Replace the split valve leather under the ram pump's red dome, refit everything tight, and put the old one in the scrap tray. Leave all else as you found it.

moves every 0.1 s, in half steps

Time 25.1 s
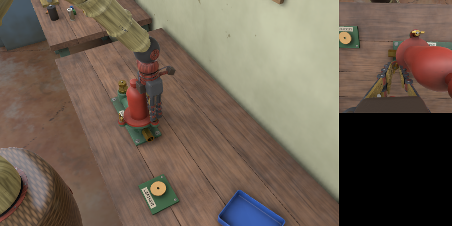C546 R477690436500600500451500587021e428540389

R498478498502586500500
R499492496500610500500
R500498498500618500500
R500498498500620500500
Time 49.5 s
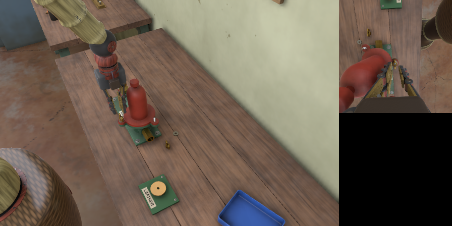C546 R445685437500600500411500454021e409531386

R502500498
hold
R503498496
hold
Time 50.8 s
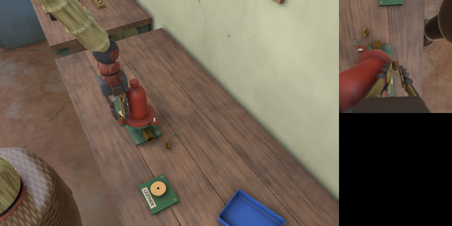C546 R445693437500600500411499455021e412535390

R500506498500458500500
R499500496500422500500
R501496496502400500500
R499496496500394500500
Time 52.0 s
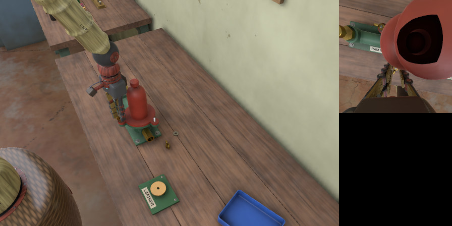C546 R445694437500600500573500432021e412536390

R501496496500394498500
R503494496500404498500
R500480498500452500500
R502468498500510500500
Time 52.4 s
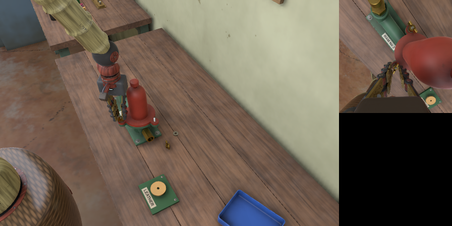C546 R445693437500600500599500485021e412535390

R500470498500566500500
R498486498500600500500
R498496498500616500500
R500498498500620500500
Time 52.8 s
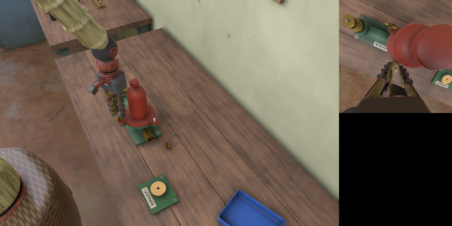C546 R445689437500600500574500432021e410533388

R500498498500620500500
R501496496500620500500
R501496496500620500500
R501496496502620500500
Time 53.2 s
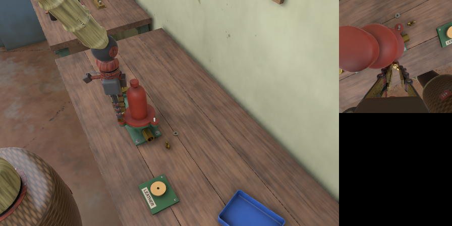C546 R445689437500600499499499400021e410533388

R500498498502618500500
R500498498502618500500
R500498498500620500500
R499496496500620500500
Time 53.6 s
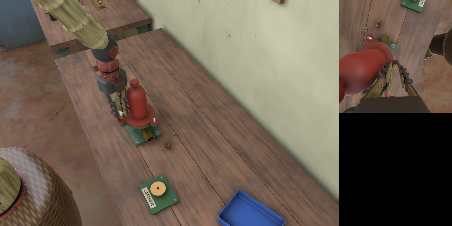C546 R445690437500600500425500434021e411533388

R499496496500620500500
R499496496502620500500
R500498498502620500500
R500500498500608500500
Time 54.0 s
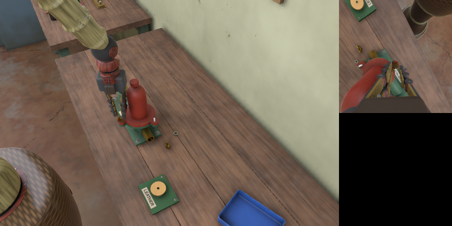C546 R445689437500600500401500512021e410533388

R500514498500556500500
R500526498500494500500
R501522496500436500500
R500506498500400500500
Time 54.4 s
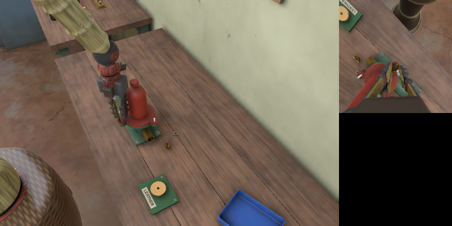C546 R445694437500600500402500519021e412536390

R499496496502384500500
R499496496500380500500
R499496496500380500500
R499496496500380500500
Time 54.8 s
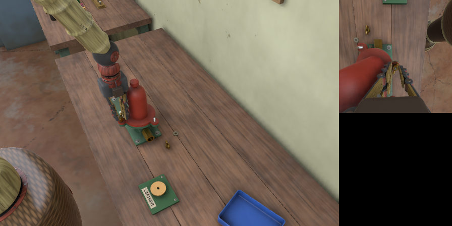C546 R445694437500600500420500441021e412536390

R499496496500380500500
R501496496500380500500
R501496496500380500500
R501496496500380500500
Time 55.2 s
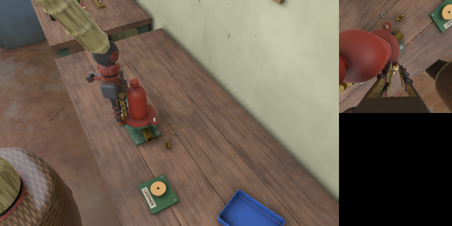C546 R445694437500600500490500400021e412536390

R501496496500380500500
R501496496500380500500
R500496498500380500500
R500496498500380500500
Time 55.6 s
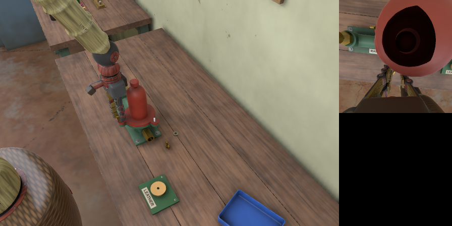C546 R445694437500600500568500426021e412536390

R500496498500380500500
R501496496500388498500
R501496496500428498500
R501496496500470500500
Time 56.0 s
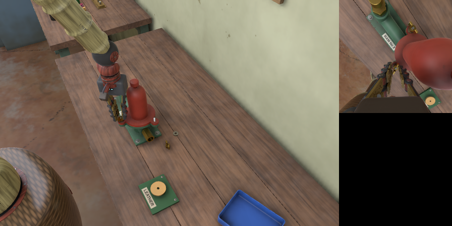C546 R445693437500600500599500489021e412536390

hold
hold
hold
R500482498500516498500
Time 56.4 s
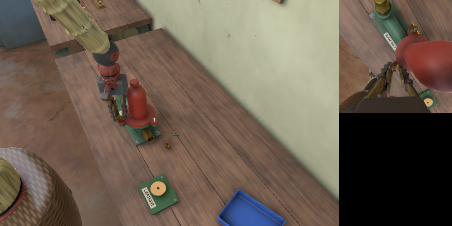C546 R445693437500600500600500491021e412536390

R500468498500538500500
R500470498500572500500
R501486496500600500500
R501496496500616500500
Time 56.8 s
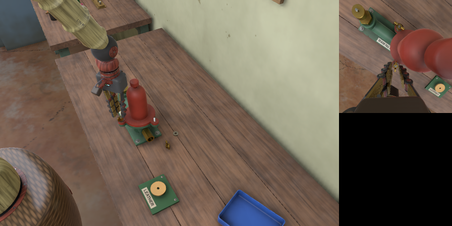C546 R445689437500600500586500449021e410534388

R500498498500620500500
R500498498500620500500
R498496498502620500500
R499496496502620500500
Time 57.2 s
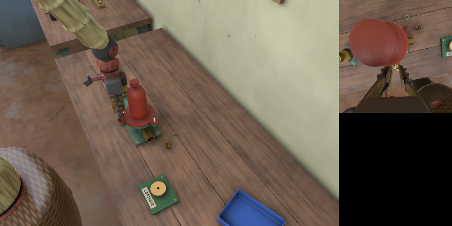C546 R445689437500600500520500402021e410534388

R499496496500620500500
R501498496500620500500
R500498498500618500500
R500498498502618500500
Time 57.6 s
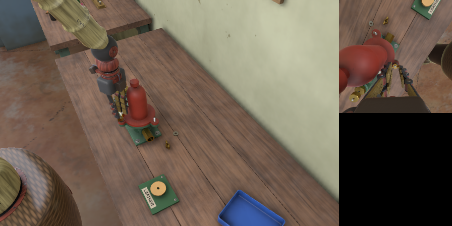C546 R445689437500600499440500420021e410534388

R500496498502620500500
R501496496502620500500
R501496496500620500500
R500496498500620500500
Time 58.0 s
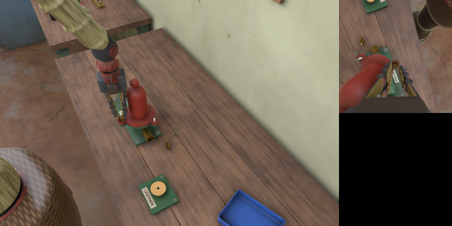C546 R445689437500600500400500491021e410534387

R500500498500610500500
R500514498500556500500
R499526496500494500500
R499522496500434500500
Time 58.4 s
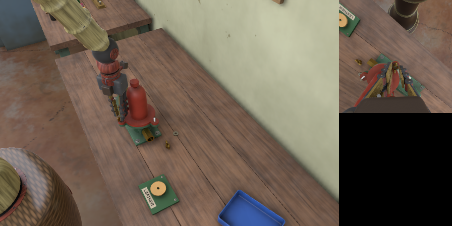C546 R445692437500600500405500532021e411535389

R500508498502400500500
R500496498502384500500
R499494496500380500500
R499496496500380500500
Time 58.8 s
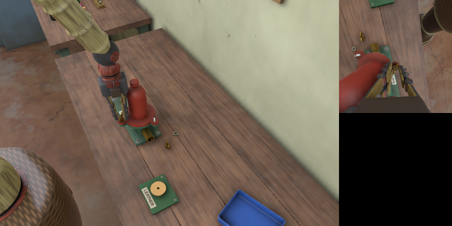C546 R445693437500600500409500459021e412536390

R499498496500380500500
R501498496500380500500
R501496496500380500500
R501496496500380500500
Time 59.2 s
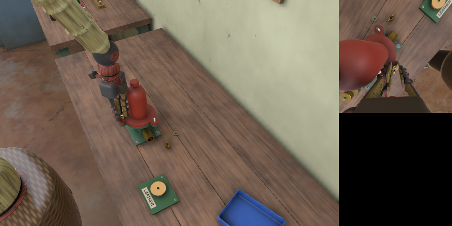C546 R445693437500600500470500405021e412536390

R501496496500380500500
R499496496500380500500
R501496496500380500500
R500496498500380500500
